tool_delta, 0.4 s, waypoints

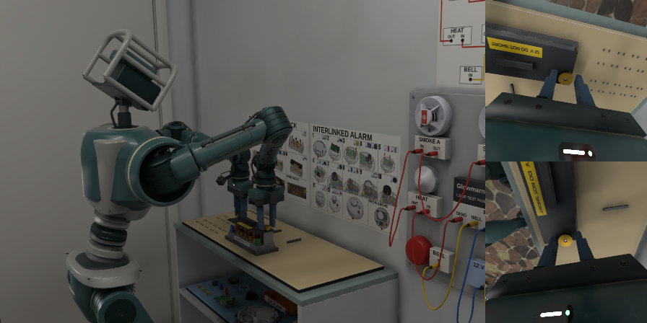R 60 544 1745, 0 100 -1, 82 1 57, 34. L -25 548 1895, -1 100 1, -46 -2 89, 34. Base. Camera 646, -1 19 98, 100 3 0

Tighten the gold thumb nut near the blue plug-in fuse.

R497500476500500499500 L500502476500500500500 B499500500
